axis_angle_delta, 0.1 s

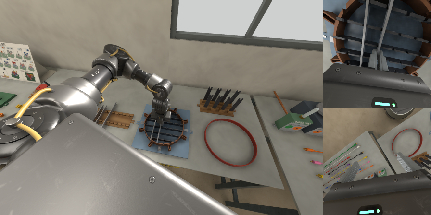R 417 -476 461, 0 0 -100, 0 100 0, 110. L 420 218 50, 1 0 -100, 33 -94 0, 5. Base. Head 30 53. Camera 113 37 692, 52 30 -80, 50 -87 0

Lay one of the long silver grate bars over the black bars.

right position: 0.1 0.0 0.0
left position: -0.2 0.3 -0.3; rotation: -0.42 0.76 0.50 0.3; gripper: 0.0
base: 0.0 0.0 0.0
